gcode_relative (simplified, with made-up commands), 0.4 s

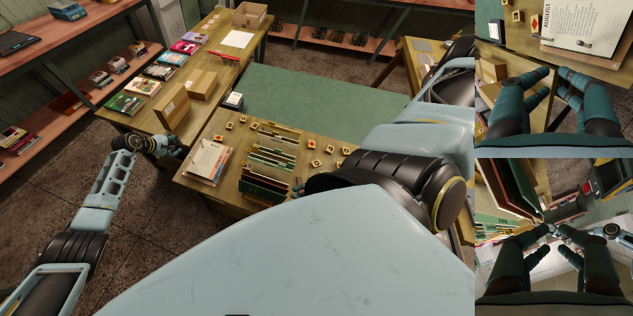R 141 -273 235, 63 64 -43, -55 77 34, 12, tips 19 -14 131, 19 14 131, -19 14 131, -19 -14 131. L 596 2 148, 27 -54 -80, -63 53 -57, 11, tips 19 13 131, 19 -14 131, -19 -14 131, -19 14 131. Base. Head -30 60. Camera 111 -35 739, 43 -25 -87, -50 -87 0

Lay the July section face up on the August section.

T1 G91 G1 X33.2 Y-42.9 Z-51.0 A-18.4 B2.5 C3.6 S12.4
T2 G91 G1 X0.0 Y0.0 Z0.0 A0.0 B0.0 C0.0 S11.3
